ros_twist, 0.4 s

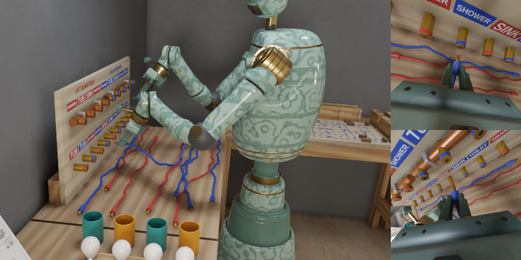R 538 -36 1071, 54 18 -82, -19 -93 -32, 15. L 572 108 918, 50 -13 -86, 2 -99 16, 15. Base. Camera 168 1486 1460, 9 -94 -32, -99 -11 6

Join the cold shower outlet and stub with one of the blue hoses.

right_twist: {linear: {x: 0.073, y: 0.117, z: 0.030}, angular: {x: 0.04, y: -0.04, z: 0.42}}
right_gripper: {position: 0.000}
left_twist: {linear: {x: 0.003, y: -0.001, z: -0.007}, angular: {x: 0.00, y: 0.00, z: 0.00}}
left_gripper: {position: 0.000}
cmd_vel: {linear: {x: 0.000, y: 0.000}, angular: {z: 0.000}}
